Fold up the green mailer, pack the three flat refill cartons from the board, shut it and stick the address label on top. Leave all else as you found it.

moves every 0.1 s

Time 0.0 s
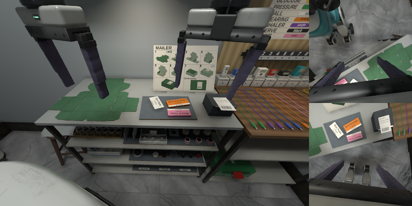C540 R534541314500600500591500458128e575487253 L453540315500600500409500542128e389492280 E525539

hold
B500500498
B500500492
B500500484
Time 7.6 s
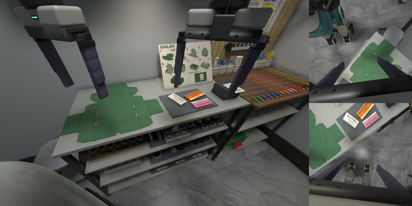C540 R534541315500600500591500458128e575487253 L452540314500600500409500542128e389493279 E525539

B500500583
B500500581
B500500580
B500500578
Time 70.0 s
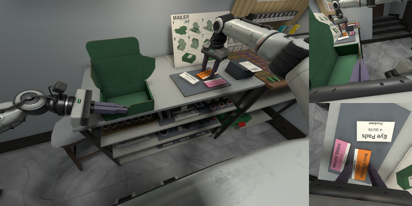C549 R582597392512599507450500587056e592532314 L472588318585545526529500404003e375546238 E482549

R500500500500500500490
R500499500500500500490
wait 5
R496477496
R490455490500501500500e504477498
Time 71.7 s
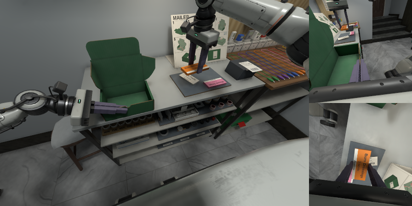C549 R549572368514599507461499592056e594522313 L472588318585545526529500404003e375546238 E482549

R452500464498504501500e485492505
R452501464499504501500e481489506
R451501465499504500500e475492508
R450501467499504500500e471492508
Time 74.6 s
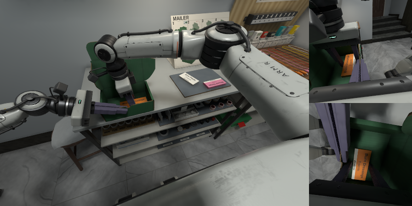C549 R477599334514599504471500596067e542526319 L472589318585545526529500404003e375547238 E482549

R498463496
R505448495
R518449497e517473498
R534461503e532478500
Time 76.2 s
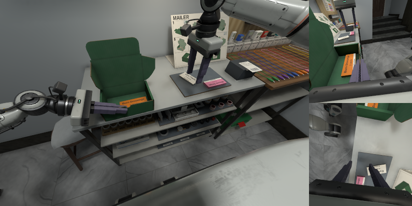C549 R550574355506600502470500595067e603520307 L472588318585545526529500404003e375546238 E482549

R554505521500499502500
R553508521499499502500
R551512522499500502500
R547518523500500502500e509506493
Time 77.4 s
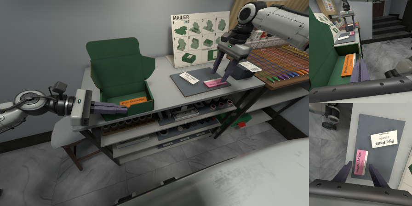C549 R586586371500600500469500595067e612527301 L472588318585545526529500404003e375546238 E482549

R502524503500499500500
R502526502
R500519500
R500512500
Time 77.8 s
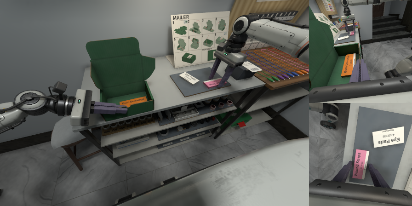C549 R587596372500600500468500595067e612530301 L472588318585545526529500404003e375546238 E482549

R500507500
hold
hold
R500500500501500500460
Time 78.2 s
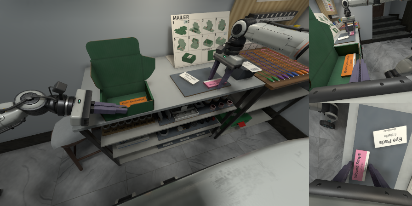C549 R587598372500600500468500595067e612530301 L472588318585545526529500404003e375546238 E482549

R500500500501500500460
R501500500500500500460
R500499500500500500460
R500500500500500500490
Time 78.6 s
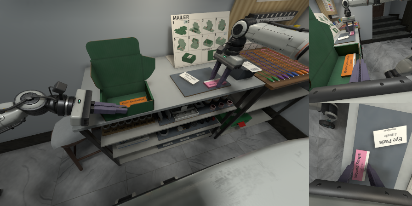C549 R587598372500600500468500595049e613530301 L472588318585545526529500404003e375546238 E482549

R500500500500500500490
R500500500500500500490
hold
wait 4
R497477496
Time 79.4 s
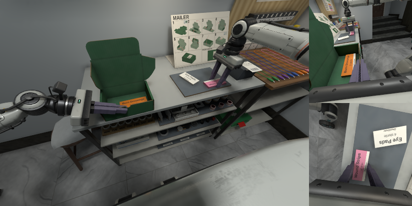C549 R587597372500600500468500595048e613530301 L472588318585545526529500404003e375546238 E482549

R492455491
R480450485e500482498
R468460480499501500500
R458472478
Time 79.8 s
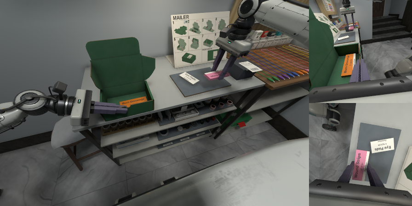C549 R579579366500600501468499595048e613524300 L472588318585545526529500404003e375546238 E482549

R452482477
R448490478
R446494479
R446497480499501500500e480491514
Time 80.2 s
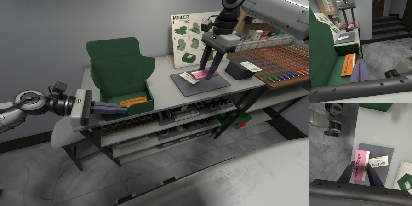C549 R557573357500600501469499595048e608522304 L472588318585545526529500404003e375546238 E482549

R446498480
R446499480
R446500480
R446500481500501501500e469493515
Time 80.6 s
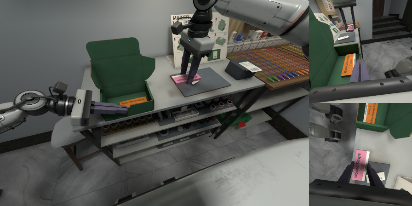C549 R533573348501600500470500595048e597519311 L472588318585545526529500404003e375547238 E482549

R446500481e466492514
R446500482e463492513
R446500483
R445500484
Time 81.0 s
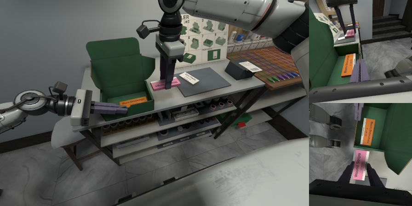C549 R510573340501600500471500596048e580516317 L472588318585545526529500404003e375546238 E482549

R444500485
R444501486e453495504
R446505487e452496501
R453517492
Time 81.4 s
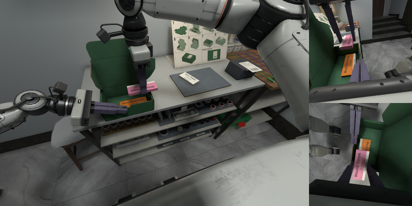C549 R489573335501600500470500596048e558514319 L472588318585545526529500404003e375547238 E482549

R462529497500500501500
R478531500
R493528501
R500525502
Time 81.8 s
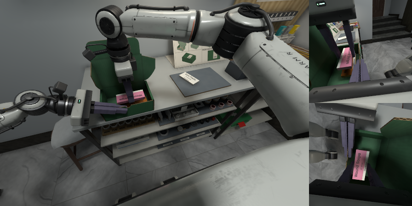C549 R475586333500600500471500596048e549520319 L472588318585545526529500404003e375546238 E482549

R501525501
R501521501
R501516500e501506501
R500508500e500501500
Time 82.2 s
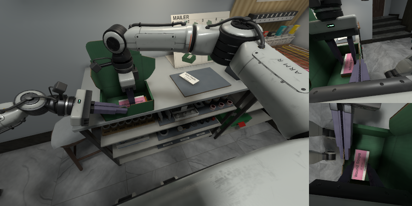C549 R475595333500600500471500596048e549525320 L472588318585545526529500404003e375546238 E482549

R500503500
hold
hold
R500503500500500500511
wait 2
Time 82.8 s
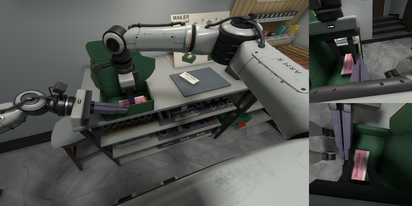C549 R475595333500600500471500596048e549524320 L472588318585545526529500404003e375547238 E482549

hold
hold
hold
R501485498
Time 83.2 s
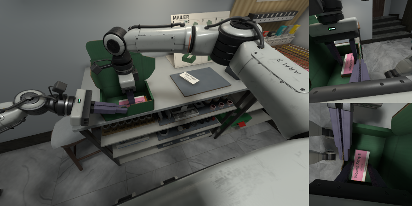C549 R475596333500600500471500596059e549525320 L472588318585545526529500404003e375546238 E482549

R504460496
R515449497
R532455501e530477498
R546470508e543484498
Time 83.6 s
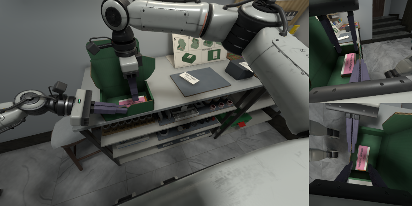C549 R482578333500600501471499596059e556516319 L472588318585545526529500404003e375546238 E482549

R555485516e549496498
R555495523499505500500e547501496
R551498528499514500500
R546499532500522499514
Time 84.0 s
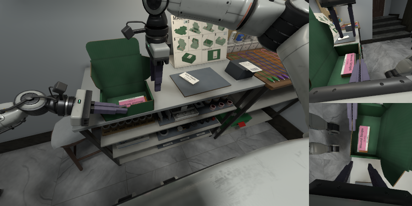C549 R505573342499600500480500598059e576516318 L472588318585545526529500404003e375547238 E482549

R543500535500526499500
R541501537500528499500
R540501539500528499500
R539503539500528500500e509499497
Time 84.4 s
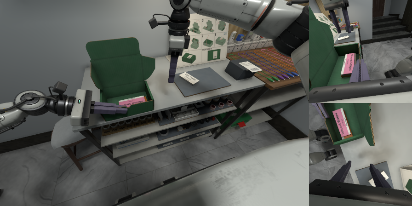C549 R523574358500600500520500598073e584518316 L472588318585545526529500404003e375546238 E482549

R539505538500528500500e506499498
R539508537501527499500
R539513534501527499500
R537519530501527500500
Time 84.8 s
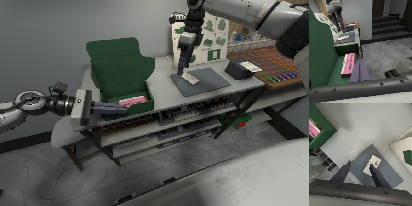C549 R540577374500600499559501581073e586519315 L472588318585545526529500404003e375546238 E482549

R535525525501526500500
R527523518501520499500
R515513509501511499500
R505504503
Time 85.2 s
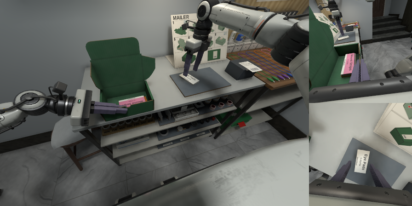C549 R551586381500600500579500561073e588523316 L472588318585545526529500404003e375546238 E482549

R501501501500501500500
hold
hold
hold
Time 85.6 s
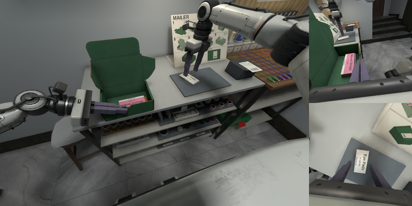C549 R552586382500600500580500560073e587524316 L472588318585545526529500404003e375546238 E482549

hold
R500512501
R501524501
R501526500500499500500
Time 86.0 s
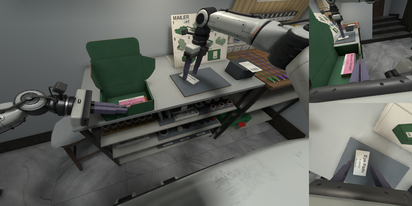C549 R552593382500600500580500560073e588526316 L472588318585545526529500404003e375546238 E482549

R500519500e502506500
R500512500e501500499
R500507500e501500499
hold
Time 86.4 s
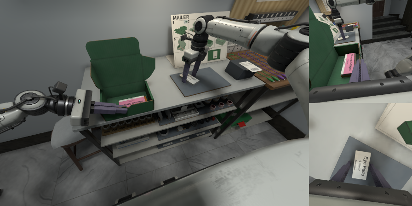C549 R552598382500600500580500560073e588528316 L472588318585545526529500404003e375547238 E482549

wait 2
R500500500500500500460
R500500500500500500460
R500500500500500500460
hold
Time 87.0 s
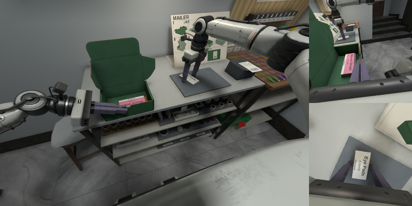C549 R552598382500600500580500560063e588528316 L472588318585545526529500404003e375547238 E482549

hold
R500500500500500500460
R500500500500500500490
R500500500500500500490
R500500500500500500490
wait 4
R497476496500498500500
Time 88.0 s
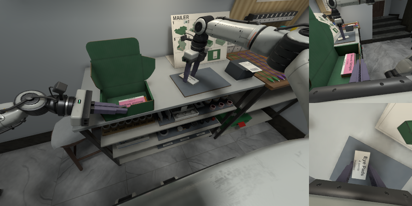C549 R552597381500600500580500561054e588528316 L472588318585545526529500404003e375547238 E482549

R492454492500495500500
R484452487500486500500
R476465483500477500500
R472475478500473499500
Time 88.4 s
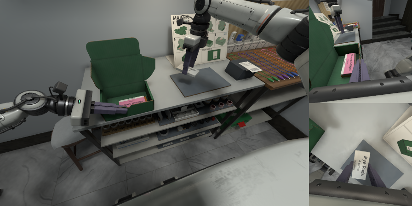C549 R544578376500600501562499578054e589521315 L472588318585545526529500404003e375547238 E482549

R471480474499473500500e497488499
R470486470499473500500
R470492468499473500500
R470496466500473500500
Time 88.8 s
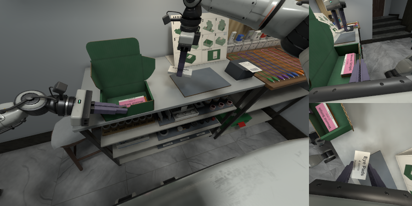C549 R531573362500600501525499597054e588517314 L472588318585545526529500404003e375547238 E482549

R470498465499473500500
R470499465499473500500
R468500466499474500500e491496502
R464500469499476501500e484495504
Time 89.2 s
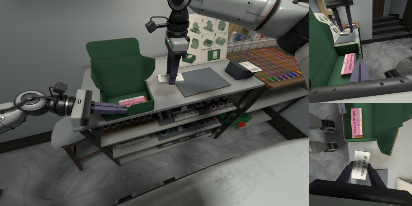C549 R517573347501600501485499599054e585517315 L472588318585545526529500404003e375547238 E482549

R460500471499480501500e477496506
R453500473499488500500e468496507
R447500476500496500500e458495507
R443501481e452496505
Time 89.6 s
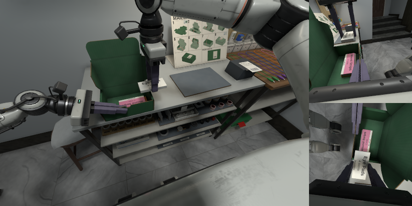C549 R496573336501600500470500596054e571514318 L472588318585545526529500404003e375546238 E482549

R443505485e449499503
R449517491e454505501
R458529497
R476535501
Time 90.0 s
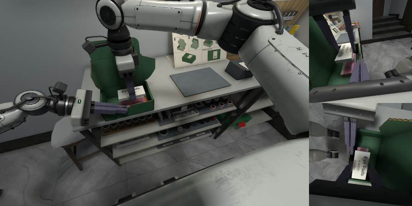C549 R476581333501600500471501596054e550516319 L472588318585545526529500404003e375546238 E482549

R492534502
R500527502
R501518501
R501508500
